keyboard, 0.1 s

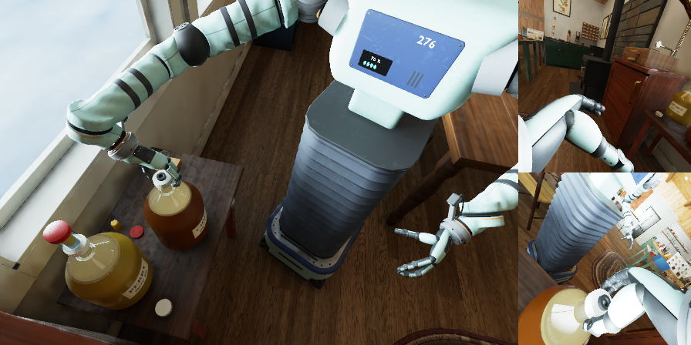R -207 566 372, 1 100 -2, 98 -1 -20, 54, tips 13 6 105, 18 72 106, 3 73 105. L 381 638 226, -83 53 19, 20 -3 98, 81, tips 13 10 103, 18 -89 104, 3 -89 105. Base. Camera 1485, 4 82 57, 100 -5 0

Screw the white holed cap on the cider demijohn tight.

R> q10
